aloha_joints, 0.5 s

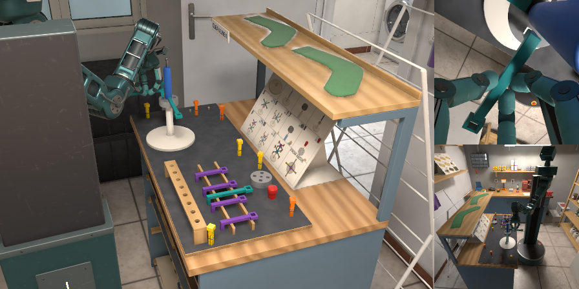R joints 49 36 94 30 -97 146, 457 -343 220, 4 0 -100, -100 3 -4, 12, tips 0 -18 153, 11 6 151, -10 6 152. Torso joints 786. Base. Camera -940 -53 834, 80 -32 -51, -36 -93 1
[0.855, 0.630, 1.641, 0.522, -1.699, 2.545, 0.08, 0.000, -0.018, 0.153, 0.011, 0.006, 0.151, -0.010, 0.006, 0.152, 0.786, 0.000, 0.000, 0.000]

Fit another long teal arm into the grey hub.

[0.858, 0.607, 1.664, 0.530, -1.683, 2.537, 0.00, 0.000, -0.010, 0.149, 0.010, 0.002, 0.151, -0.007, 0.000, 0.150, 0.786, 0.000, 0.000, 0.000]
